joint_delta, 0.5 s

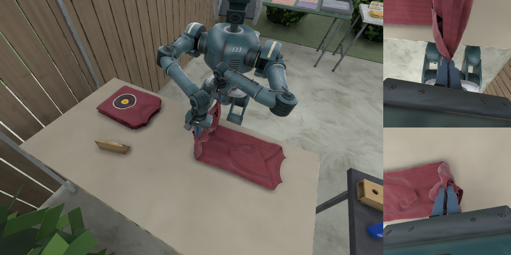R joints 99 -2 -101 61 -76 84 -127, 511 59 994, -1 1 -100, 15 -99 -1, 4. L joints 88 25 -85 130 103 -92 98, 236 52 994, -21 1 -98, -13 -99 2, 2. Torso joints 409. Base. Camera 991 269 1661, -57 -29 -77, -48 88 2

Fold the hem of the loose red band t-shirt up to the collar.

R500500500500500500501497 L500500500500500500500498 B500538500
